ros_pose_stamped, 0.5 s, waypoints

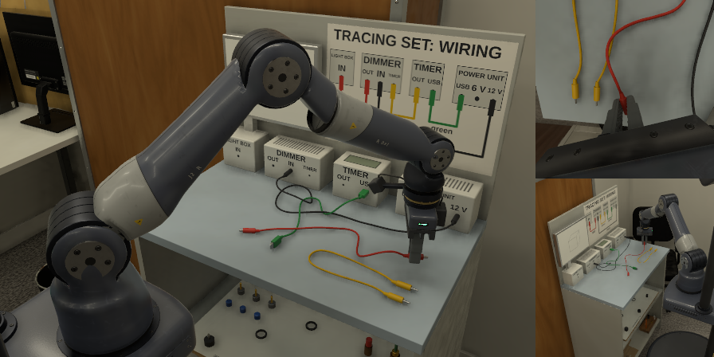R 516 -353 46, 0 0 -100, 91 41 0, 11. Base. Camera -305 -578 663, 72 50 -48, 55 -83 -3
pose: {position: {x: 0.5159, y: -0.3531, z: 0.0455}, orientation: {x: 0.545, y: 0.838, z: -0.001, w: 0.001}}
gripper: {position: 0.0108}
base: {forward: 0.0000, left: 0.0000, turn_left: 0.000}

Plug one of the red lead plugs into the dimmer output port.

pose: {position: {x: 0.5435, y: -0.2589, z: 0.0764}, orientation: {x: 0.439, y: 0.899, z: -0.002, w: 0.001}}
gripper: {position: 0.0000}
base: {forward: 0.0004, left: -0.0001, turn_left: 0.001}
